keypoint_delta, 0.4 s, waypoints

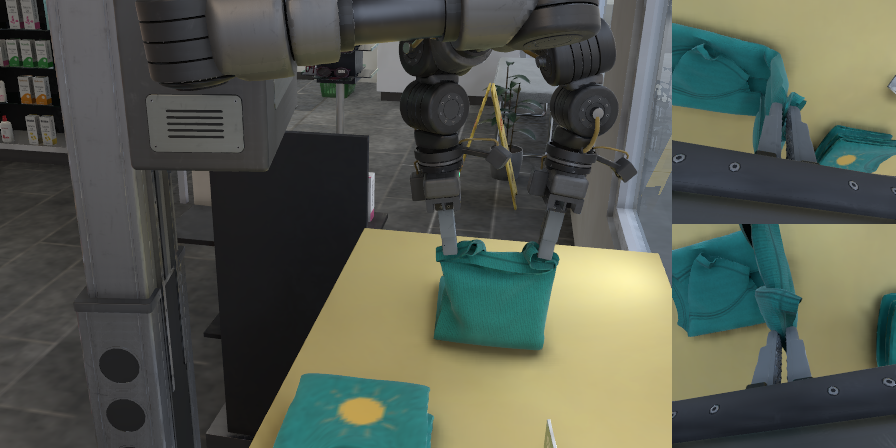R 166 453 1025, 15 99 -2, -15 1 -99, 7. L 301 453 1007, -17 98 -8, -15 -10 -98, 7. Base. Camera 1432, 0 38 93, 100 0 0

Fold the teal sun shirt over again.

R498500486499501494499501503 L496500479499500497502501505 B500500515
